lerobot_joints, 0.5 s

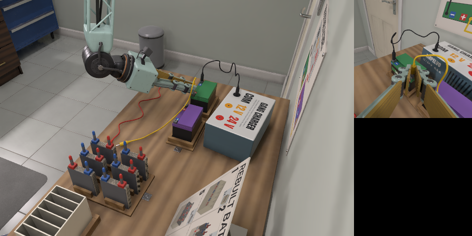R joints 31 59 132 16 -73 3, 688 -496 125, 59 -66 -47, -74 -67 0, 11. Torso joints 229. Base. Camera -142 -784 715, 71 28 -64, 38 -92 2
{"j1.pos": 30.8, "j2.pos": 59.0, "j3.pos": 132.1, "j4.pos": 15.9, "j5.pos": -72.7, "j6.pos": 3.3, "grip.pos": 6, "t1.pos": 228.7, "forward.pos": 0.0, "left.pos": 0.0, "turn_left.pos": 0.0}

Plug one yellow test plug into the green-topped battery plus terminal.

{"j1.pos": 30.8, "j2.pos": 60.7, "j3.pos": 131.5, "j4.pos": 15.8, "j5.pos": -73.7, "j6.pos": 3.6, "grip.pos": 0, "t1.pos": 228.5, "forward.pos": -0.1, "left.pos": 0.1, "turn_left.pos": 0.0}
